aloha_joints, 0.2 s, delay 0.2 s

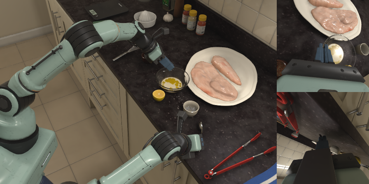R joints -6 102 108 47 61 -57 -54, 606 244 934, 44 64 -64, -84 3 -54, 1. L joints 0 41 -75 89 90 54 99, 439 578 970, 66 13 -74, 36 -92 16, 6. Torso joints 340. Camera 551 -339 1722, -19 68 -70, 96 26 0
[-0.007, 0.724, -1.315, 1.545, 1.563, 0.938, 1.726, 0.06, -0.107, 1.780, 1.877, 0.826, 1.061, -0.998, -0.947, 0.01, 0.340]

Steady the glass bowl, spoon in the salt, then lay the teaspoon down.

[-0.007, 0.727, -1.319, 1.538, 1.551, 0.942, 1.741, 0.32, -0.107, 1.780, 1.876, 0.824, 1.061, -0.997, -0.949, 0.15, 0.340]
